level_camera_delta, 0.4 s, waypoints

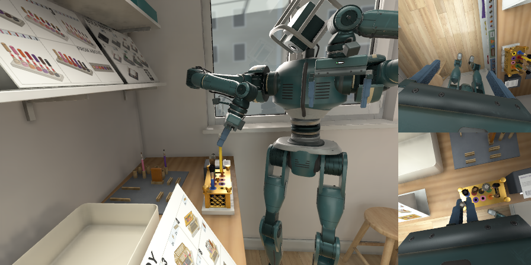R 67 232 750, -47 88 5, 12 0 99, 9. L 377 84 579, 0 100 0, -84 0 54, 110. Base. Camera 517, -2 24 97, 100 6 0

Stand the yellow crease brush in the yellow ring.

R500583500501500500491 L500500500 B500500500
